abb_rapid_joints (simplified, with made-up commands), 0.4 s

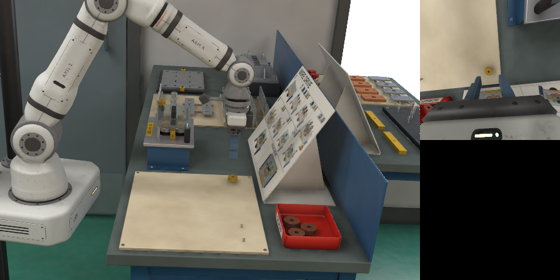R joints -13 22 101 0 58 5, 563 113 89, 0 0 -100, -13 99 0, 39. Torso joints 411. Base. Camera 641 -1261 685, -10 92 -38, 99 13 6
MoveAbsJ [-12.7,21.8,100.8,-0.2,57.6,5.5], v10, fine, tool0;
g_MoveTo 39.3;
Set_torso [410.5];
Set_base [0.0,0.0,0.0];

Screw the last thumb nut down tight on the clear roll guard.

MoveAbsJ [-12.4,25.1,102.9,-0.7,51.9,3.5], v150, fine, tool0;
Set_base [0.2,0.0,0.0];
